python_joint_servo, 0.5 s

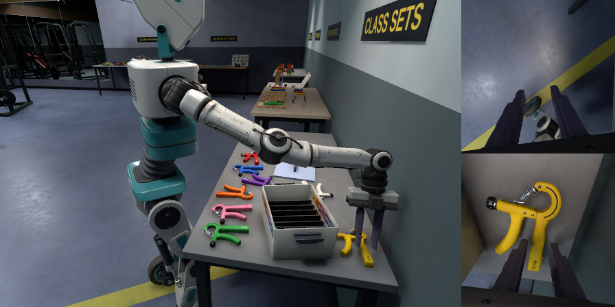R joints 54 45 -32 33 -143 88 105, 468 -641 39, -15 -21 -97, 79 -61 0, 34. L joints 44 98 -45 113 -85 87 -109, 330 480 208, 0 0 -100, 81 -59 0, 40. Torso joints 387. Base. Camera -163 -1005 606, 40 82 -40, 90 -44 -1
right.servo_j([0.937, 0.791, -0.554, 0.568, -2.490, 1.529, 1.830])
right.gripper.move(0.034)
left.servo_j([0.764, 1.716, -0.792, 1.975, -1.480, 1.512, -1.899])
left.gripper.move(0.040)
torso.move(0.387)
base.move(0.000, 0.000, 0.000)

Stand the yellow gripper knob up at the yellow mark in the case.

right.servo_j([0.948, 0.762, -0.565, 0.472, -2.495, 1.456, 1.800])
